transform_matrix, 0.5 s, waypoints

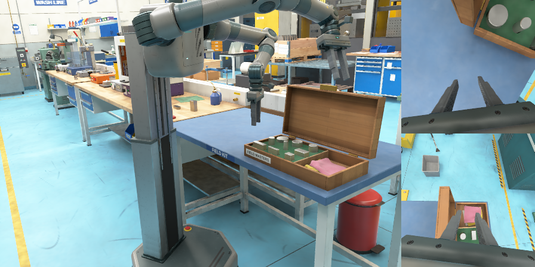R 734 68 370, 29 -39 -87, -65 -75 12, 39. L 319 305 96, -1 0 -100, -2 -100 0, 56. Base. Camera 832 -1314 566, -44 85 -30, 89 45 -5
right matrix: 0.701 -0.650 0.293 0.734 -0.534 -0.751 -0.389 0.068 0.473 0.116 -0.873 0.370; gripper: 0.039
left matrix: 1.000 -0.019 -0.006 0.319 -0.019 -1.000 0.000 0.305 -0.006 0.000 -1.000 0.096; gripper: 0.056
base: 0.000 0.000 0.000

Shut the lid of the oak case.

right matrix: 0.699 -0.650 0.298 0.725 -0.531 -0.751 -0.392 0.074 0.479 0.116 -0.870 0.375
left matrix: 0.999 -0.034 -0.001 0.312 -0.034 -0.999 0.002 0.309 -0.001 -0.002 -1.000 0.097
base: -0.045 0.007 0.164
